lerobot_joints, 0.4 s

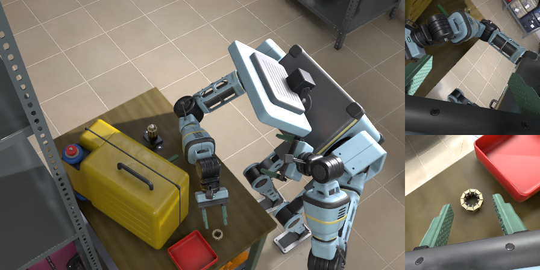R joints 97 18 -71 103 -121 58 8, 524 102 45, 24 69 -69, 94 -34 -1, 57. L joints 111 37 -13 136 -70 92 54, 342 116 376, 20 -81 -55, -77 -47 42, 110. Torso joints 244. Base. Camera 1002 673 1630, -33 -48 -82, -85 53 4
{"right_j1.pos": 97.2, "right_j2.pos": 18.0, "right_j3.pos": -71.0, "right_j4.pos": 102.7, "right_j5.pos": -121.1, "right_j6.pos": 57.6, "right_j7.pos": 7.5, "right_grip.pos": 52, "left_j1.pos": 110.8, "left_j2.pos": 37.1, "left_j3.pos": -13.0, "left_j4.pos": 135.7, "left_j5.pos": -70.0, "left_j6.pos": 91.7, "left_j7.pos": 53.7, "left_grip.pos": 100, "t1.pos": 243.8, "forward.pos": 0.0, "left.pos": 0.0, "turn_left.pos": 0.0}

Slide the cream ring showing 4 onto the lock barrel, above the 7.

{"right_j1.pos": 96.7, "right_j2.pos": 16.5, "right_j3.pos": -71.5, "right_j4.pos": 100.6, "right_j5.pos": -121.7, "right_j6.pos": 56.8, "right_j7.pos": 6.8, "right_grip.pos": 52, "left_j1.pos": 110.8, "left_j2.pos": 37.1, "left_j3.pos": -13.0, "left_j4.pos": 135.7, "left_j5.pos": -70.1, "left_j6.pos": 91.7, "left_j7.pos": 53.7, "left_grip.pos": 100, "t1.pos": 243.8, "forward.pos": 0.1, "left.pos": 0.0, "turn_left.pos": 0.0}
